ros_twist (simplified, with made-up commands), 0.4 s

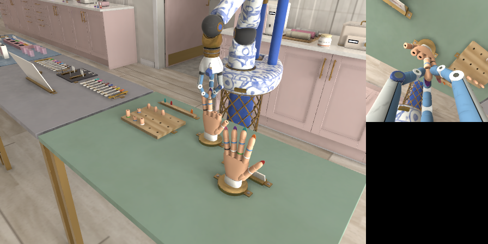R 530 -33 206, 0 4 -100, -33 -94 -4, 11, tips 0 -12 145, 14 8 146, -12 7 146. Base. Camera 1477 210 622, -82 -31 -49, -36 93 2

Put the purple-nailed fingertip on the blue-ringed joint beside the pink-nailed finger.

twist: {linear: {x: 0.001, y: 0.002, z: -0.015}, angular: {x: 0.00, y: 0.00, z: 0.00}}
gripper: {position: 0.000}
thumb: {thumb_x: 0.000, thumb_y: 0.000, thumb_z: 0.000}
index: {index_x: 0.000, index_y: 0.000, index_z: 0.000}
middle: {middle_x: 0.000, middle_y: 0.000, middle_z: 0.000}
cmd_vel: {linear: {x: 0.000, y: 0.000}, angular: {z: 0.000}}
